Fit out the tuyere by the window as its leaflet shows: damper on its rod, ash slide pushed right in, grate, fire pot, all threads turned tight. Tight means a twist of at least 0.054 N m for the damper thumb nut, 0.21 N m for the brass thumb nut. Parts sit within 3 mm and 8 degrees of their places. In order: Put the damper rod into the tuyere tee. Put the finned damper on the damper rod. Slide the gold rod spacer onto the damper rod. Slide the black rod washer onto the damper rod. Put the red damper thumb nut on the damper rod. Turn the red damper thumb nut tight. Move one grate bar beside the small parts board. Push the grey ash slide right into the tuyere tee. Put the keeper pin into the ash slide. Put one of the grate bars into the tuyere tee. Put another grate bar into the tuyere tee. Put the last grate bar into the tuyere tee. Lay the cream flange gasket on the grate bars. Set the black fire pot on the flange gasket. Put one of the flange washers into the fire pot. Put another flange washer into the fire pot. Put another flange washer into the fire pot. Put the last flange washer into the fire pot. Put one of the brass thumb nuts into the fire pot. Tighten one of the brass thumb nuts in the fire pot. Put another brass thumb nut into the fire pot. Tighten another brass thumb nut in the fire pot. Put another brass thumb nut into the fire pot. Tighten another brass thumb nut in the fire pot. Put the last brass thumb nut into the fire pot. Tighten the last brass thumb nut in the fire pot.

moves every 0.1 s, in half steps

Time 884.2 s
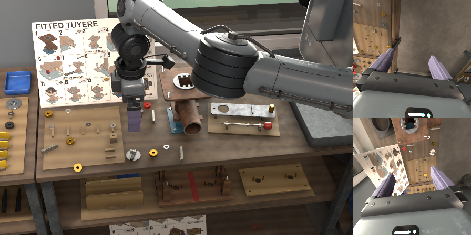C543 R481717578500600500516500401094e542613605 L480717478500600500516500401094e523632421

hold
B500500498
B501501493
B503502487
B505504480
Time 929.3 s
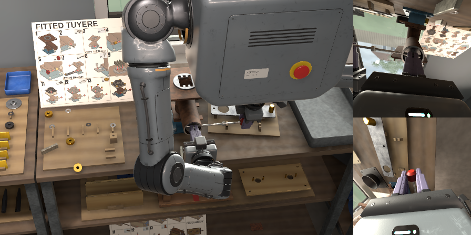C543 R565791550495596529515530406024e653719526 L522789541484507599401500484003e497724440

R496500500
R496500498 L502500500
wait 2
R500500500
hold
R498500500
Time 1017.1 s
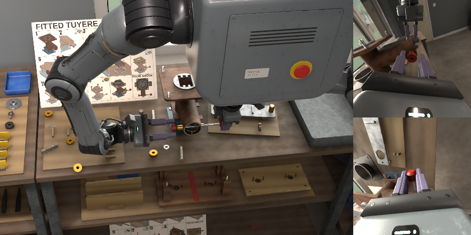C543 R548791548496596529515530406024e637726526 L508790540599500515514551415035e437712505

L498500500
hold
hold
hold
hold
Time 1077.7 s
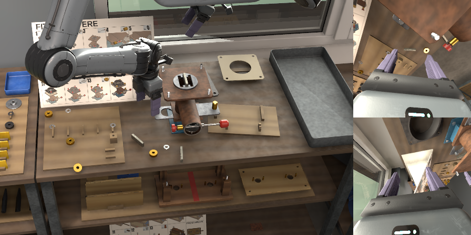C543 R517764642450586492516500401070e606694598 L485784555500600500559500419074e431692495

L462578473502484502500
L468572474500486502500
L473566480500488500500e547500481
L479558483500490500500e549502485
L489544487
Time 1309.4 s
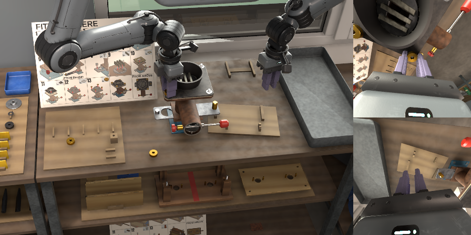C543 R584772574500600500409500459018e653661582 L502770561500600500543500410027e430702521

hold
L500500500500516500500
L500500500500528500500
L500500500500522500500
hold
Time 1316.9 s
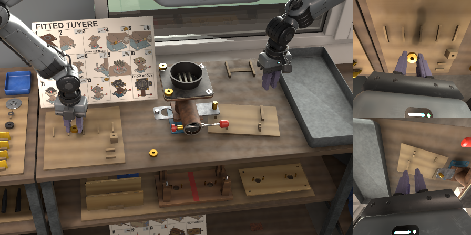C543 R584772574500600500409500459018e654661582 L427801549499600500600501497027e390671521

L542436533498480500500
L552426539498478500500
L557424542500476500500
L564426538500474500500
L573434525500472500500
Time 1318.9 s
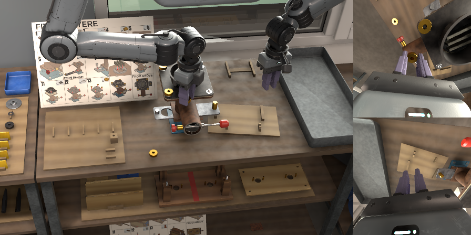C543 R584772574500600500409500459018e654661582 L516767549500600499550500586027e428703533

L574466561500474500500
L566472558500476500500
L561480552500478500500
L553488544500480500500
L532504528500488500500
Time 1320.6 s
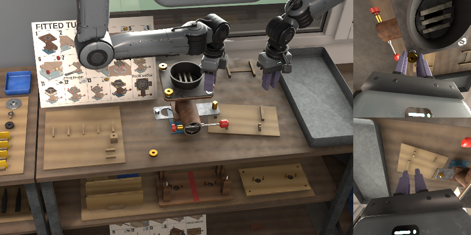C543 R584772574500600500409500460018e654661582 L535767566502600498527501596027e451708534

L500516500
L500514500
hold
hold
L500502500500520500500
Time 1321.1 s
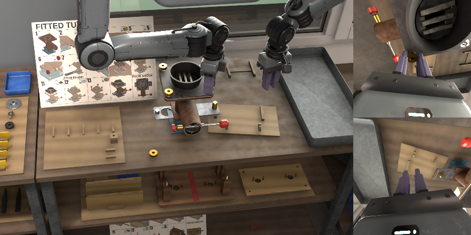C543 R584772574500600500409500459018e654661582 L535769566502600499529501596027e451708533

L500502500500544500500
L500502500502568498500
L500502500502588498500
L500502500502596498500
L500502500502598498500
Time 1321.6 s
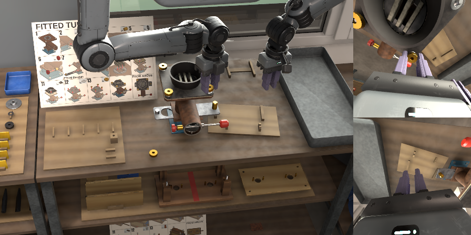C543 R584772574500600500409500459018e654661582 L535769566501600498587500550027e451708532

L500502500502598498500
L500502500502598496500
L500502500502598496500
L500502500504598496500
L500502500502598496500
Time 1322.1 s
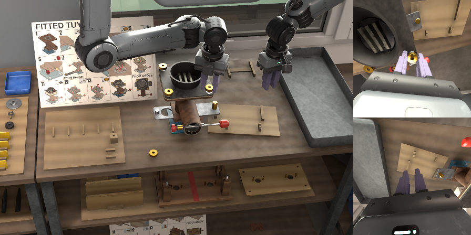C543 R584772574500600500409500460018e654661582 L535770566502600499591498459027e453708531

L500502500502598498500e504500500
L500502500502596498500
L500502500502596498500
L500502500502596498500
L500502500500594498510
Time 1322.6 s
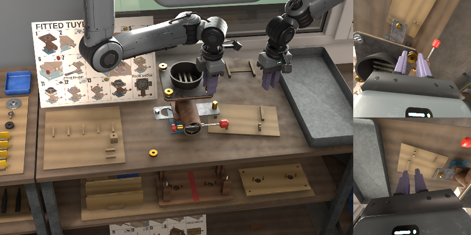C543 R584772574500600500409500460018e654661582 L535770566502600499521498402027e456709532

L500502500500576498506e527500514
L500502500502554498500
L500502500500528500500
L500502500500508500500
hold
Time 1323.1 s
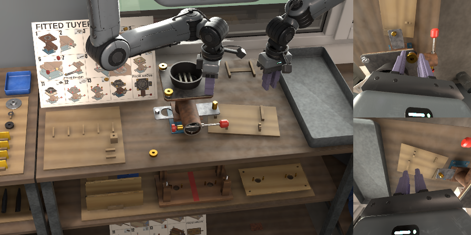C543 R584772574500600500409500459018e653661582 L535770566502600498487499401033e460709534

hold
hold
hold
L500498502502500502500
L500496502
L500496500502500502500
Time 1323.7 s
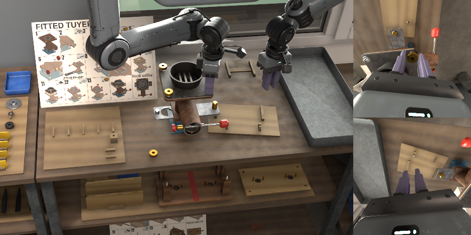C543 R584772574500600500409500459018e653661582 L535769566501600499487499401033e460709534

L500496498502496502500
L500498500502478500500
L500500500500454500500
L498500500500426500500
L502498500500406500500
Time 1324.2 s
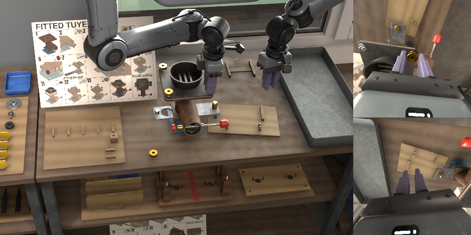C543 R584772574500600500409500459018e653661582 L535769566500600500522500402033e458709533

L500500500500400500500
L500500500500398500500
L500500500500396500500
L500500500502396498500
L500500500502398498500
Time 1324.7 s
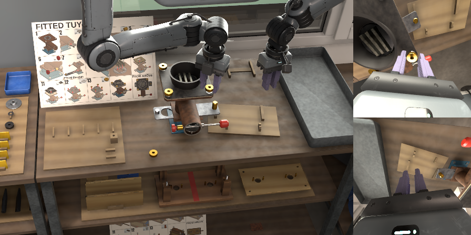C543 R584772574500600500409500459018e653661582 L535769566500600500594500465033e453708533

L498500502500398500500
L500500500500398500500
L500500498500398500500
L500500500500396500500
L500500500500396500500
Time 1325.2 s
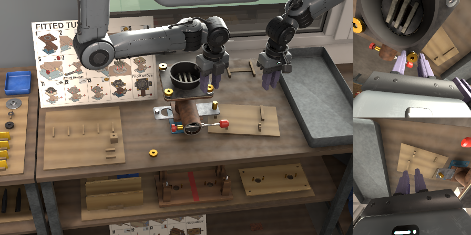C543 R584772574500600500409500460018e653661582 L535769566500600500580500560033e451708534

L500500500500398500500
L500500500500398500500
L500500500500398500500
L500500500500398500500
L500500500500398500500
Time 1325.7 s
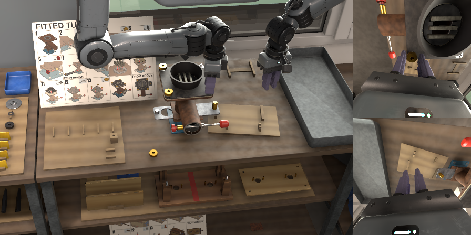C543 R584772574500600500409500459018e653661582 L535769566500600500492500600033e451708535

L500500500500398500500
L500500500500396500500e513502519
L502500500500398500500
L502500500500398500500
L500500500500400500467
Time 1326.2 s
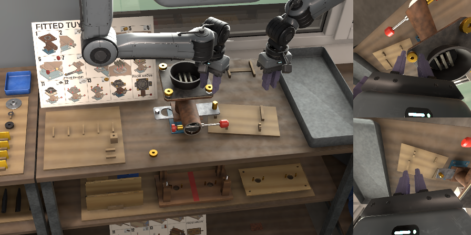C543 R584772574500600500409500460018e654661582 L535769566500600500412501547033e454709538

L500500500500420500500
L500500500500444500500
L500500500500470502500
hold
L500500500500500500500
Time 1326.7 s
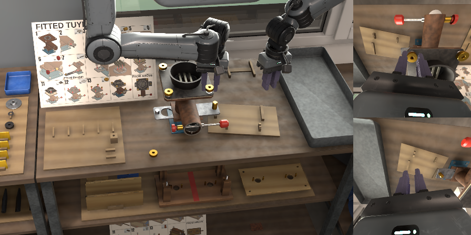C543 R584772574500600500409500460018e654661582 L535769566500600500400500503027e456709540

hold
hold
hold
L500500500500522500500
L500500500500546500500
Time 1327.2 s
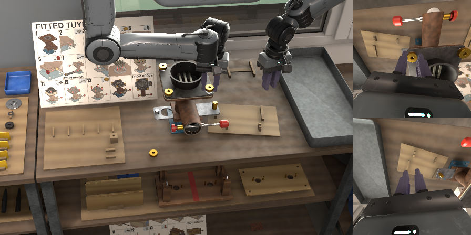C543 R584772574500600500409500459018e654661582 L535769566500600500401500510027e456709540

L500500500500570500500
L500500500500590500500
L500500500500598500500
L500500500502598500500
L500500500502600500500
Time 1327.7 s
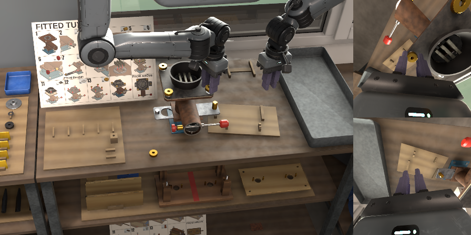C543 R584772574500600500409500459018e654661582 L535769566500600500449500586027e452709537

L500500500500600502500
L500500500500598502500
L500500500502598500500
L500500500502598500500
L500500500500598500500
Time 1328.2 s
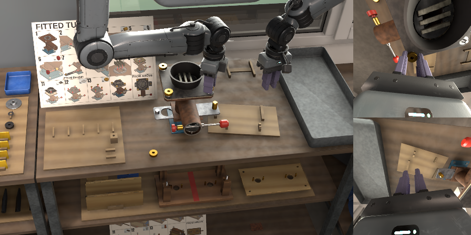C543 R584772574500600500409500459018e654661582 L535769566500600500532500595027e450708535

L500500500500600500500
L500500500502600500500
L500500500500598500500
L500500500500598500500
L500500500502600500500
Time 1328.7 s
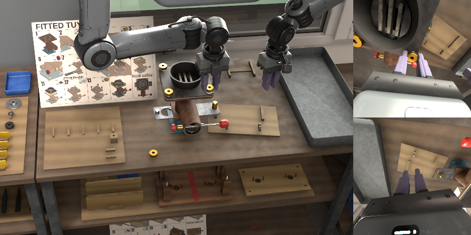C543 R584772574500600500409500460018e654661582 L535769566500600500596500528027e451708533

L500500500500598500500
L500500500500598500500e506500500
L500500500500600500500
L500500500500600500500
L500500500502598500500
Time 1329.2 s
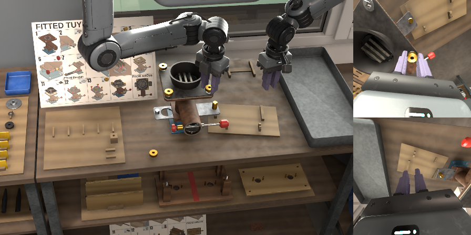C543 R584772574500600500409500459018e653661582 L535769566500600500578500437027e454708533

L500500500500598500500
L500500500500598502500
L500500500502598502500
L500500500500596500510
L500500500500578500506
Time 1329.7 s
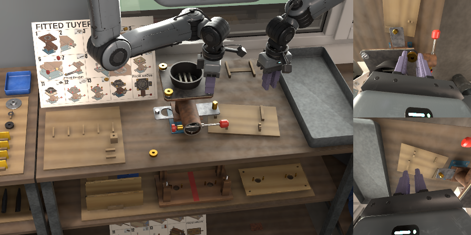C543 R584772574500600500409500459018e653661582 L535769566500600500494500400027e461709534

L500500500502554500500
L500500502502528500500
L500500502
hold
hold
hold
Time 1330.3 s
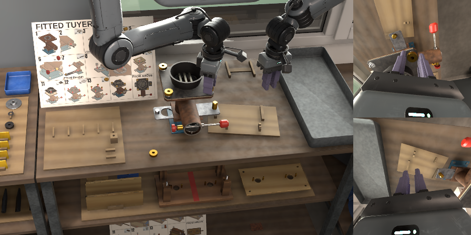C543 R584772574500600500409500460018e653661582 L535769566500600501469501405033e462709535

hold
L500500500500478500500
L500500500500454500500
L500500500498428500500
L500500500500406500500
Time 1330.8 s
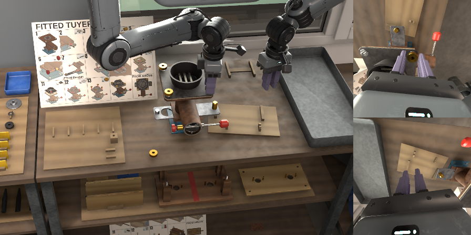C543 R584772574500600500409500459018e653661582 L535769566500600500512500401033e460709534

L500500500500398500500
L498500500500398498500
L500500498500400498500
L500500500500398500500
L500500500500398500500
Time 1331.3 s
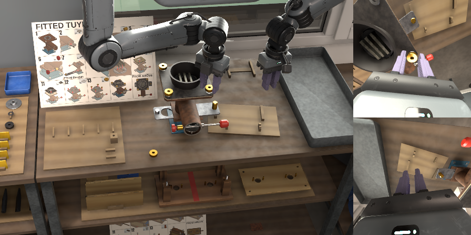C543 R584772574500600500409500459018e653661582 L535769566500600500585500447033e455709533

L500502500502398500500
L500500500502398500500
L500500502500398500500
L500500500500398500500
L500500498500400500500
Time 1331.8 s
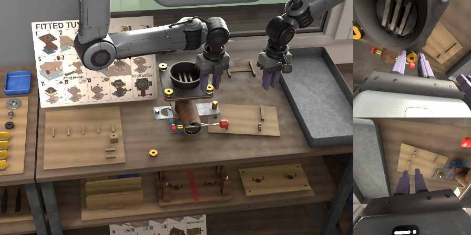C543 R584772574500600500409500460018e653661582 L535769566500600500586500551033e451708533

L500500500500398498500
L500500500500398500500
L500500500500398500500
L500500500502400500500
L498500500500398500500
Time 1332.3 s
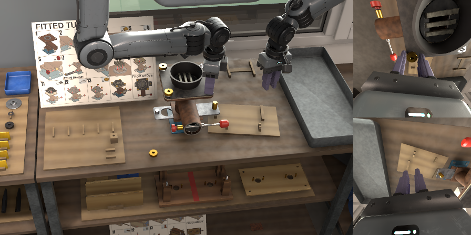C543 R584772574500600500409500460018e653661582 L535769566500600500505500600033e450708535

L500502500500398500500e509502513
L502500498500400500500
L500500500500398500500
L500500502500398500500
L500500500500402500467
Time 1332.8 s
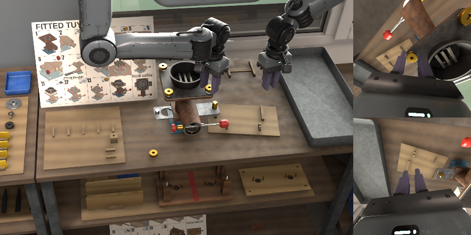C543 R584772574500600500409500460018e654661582 L535770566500600500419500559033e453709537

L500500500500420500500
L500500500500444500500
L500500500500470500500
hold
hold
hold
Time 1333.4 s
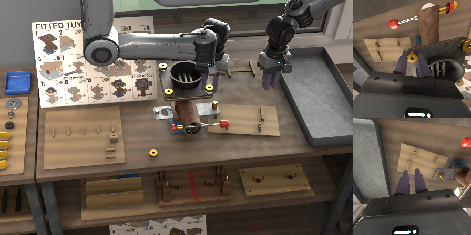C543 R584772574500600500409500459018e654661582 L535770566500600500404500526027e455709538

hold
L500500500500522500500
L500500500500548500500
L500500500500572500500
L500500500500592500500
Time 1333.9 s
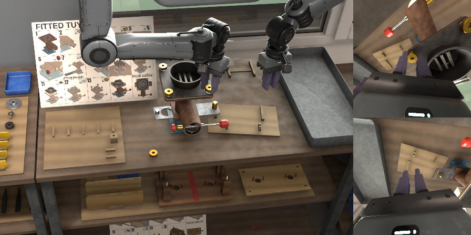C543 R584772574500600500409500459018e654661582 L535770566500600500424500564027e453709537

L500500500500600500500
L500500500502600500500
L500500500502600500500
L500500500500600502500
L500500500500602502500
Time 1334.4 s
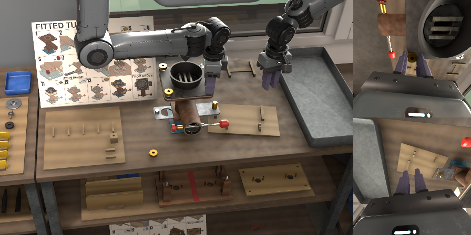C543 R584772574500600500409500459018e654661582 L535770566500600500501500600027e451708535

L500500500500600500500
L500500500500600500500
L500500500502600500500
L500500500500600500500
L500500500500602500500
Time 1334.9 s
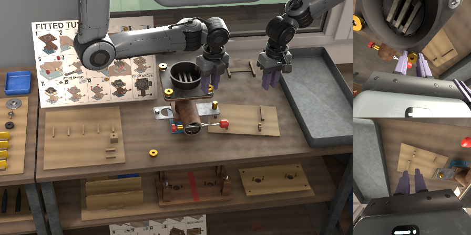C543 R584772574500600500409500459018e654661582 L535770566500600500583500555027e451708533

L500500500500600500500
L500500500500600500500
L500500500500602500500e502500502
L500500500500600500500
L500500500500600500500
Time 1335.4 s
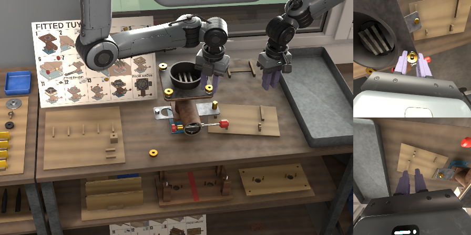C543 R584772574500600500409500459018e653661582 L535770566500600500592500462027e453708533

L500500500502602500500
L500500500502600500500
L500502500500600502500
L500502500500600502500
L500502500500596500510
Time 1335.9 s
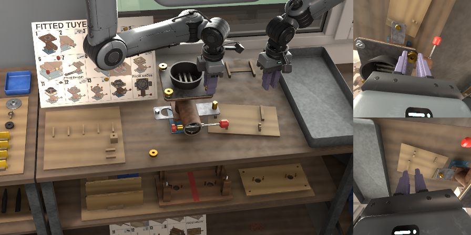C543 R584772574500600500409500459018e653661582 L535770566500600500520500402026e458709534

L500500500500580500507
L500500500502558500500
L500500500502530500500
L500500502
hold
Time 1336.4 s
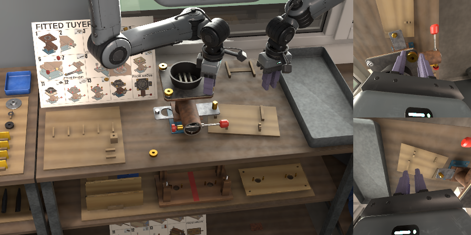C543 R584772574500600500409500459018e653661582 L535770566500600501474501403033e461709536

hold
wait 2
L500500500500478500500
L500500500500452500500
L500500498498426500500
L500500498500406500500
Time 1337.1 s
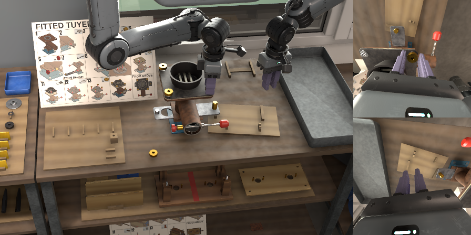C543 R584772574500600500409500460018e653661582 L535770566500600500509500400033e459709534

L500500500500398500500
L498500502500398498500
L498500500500398498500
L500500500502398500500
L500500500502398500500
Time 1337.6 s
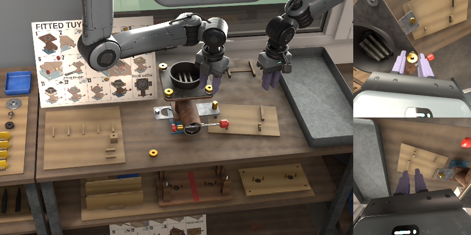C543 R584772574500600500409500459018e653661582 L535770566500600500588500453033e454708533

L500500502500398500500
L500500500500398500500
L500500498500398500500
L498500500500398500500
L500500500500398500500
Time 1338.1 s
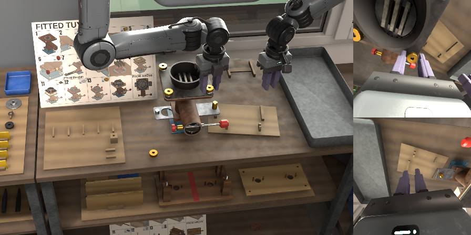C543 R584772574500600500409500459018e653661582 L535770566500600500588500548033e451708533

L502498500500398500500
L500498500502398500500
L500500500502398500500
L500500500500398500500
L500500500500398498500
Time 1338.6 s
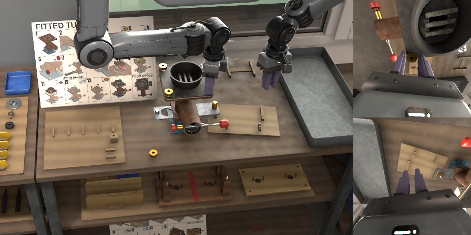C543 R584772574500600500409500460018e653661582 L535770566500600500507500600033e451708535

L500500500500398500500
L500500500500398500500e513502515
L502500500500398500500
L500500500500398500500
L498500500500402500467
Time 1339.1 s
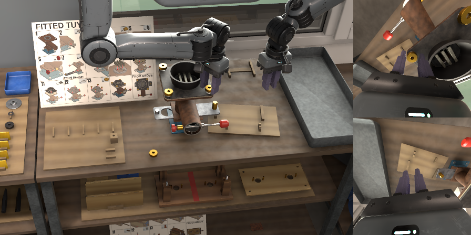C543 R584772574500600500409500460018e654661582 L535770566500600500420500560033e453709537

L500500500500420500500
L502500500500444500500
L500500502500470500500
hold
hold
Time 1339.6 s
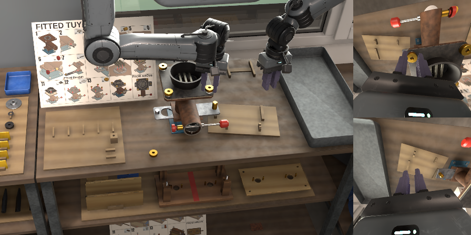C543 R584772574500600500409500460018e654661582 L535770566500600500402500518026e456709538

hold
hold
L500500500500522500500
L500500500500548500500
L500500500500574500500
L500500500500594500500
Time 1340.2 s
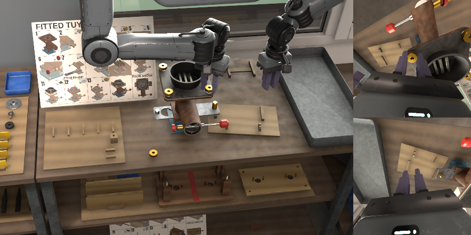C543 R584772574500600500409500459018e653661582 L535770566500600500414500550026e454709537

L500500500502602500500
L500500500502604500500
L500500500500602500500
L500500500500602502500
L500500500502604502500
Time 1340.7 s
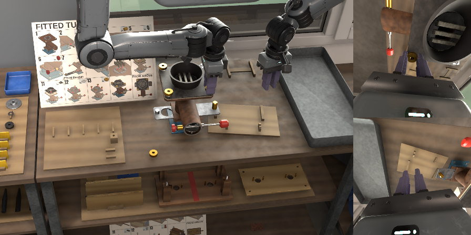C543 R584772574500600500409500459018e654661582 L535770566500600500495500600026e451708535

L500500500500604500500
L500500500500602500500
L500500500500602500500
L500500500500602500500
L500500500500602500500
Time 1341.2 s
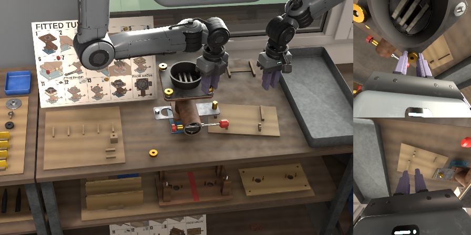C543 R584772574500600500409500460018e654661582 L535770566500600500581500558026e451708533

L500500500500604500500
L500500500502602500500
L500500500502602500500e504500502
L500500500500602500500
L500500500500604500500
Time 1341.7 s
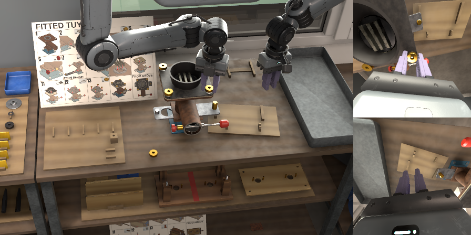C543 R584772574500600500409500459018e654661582 L535770566500600501596500472026e453709533

L500500500500604500500
L500500500500602502500
L500500500500602502500
L500500500502604500500e513500509
L500500500502600500510
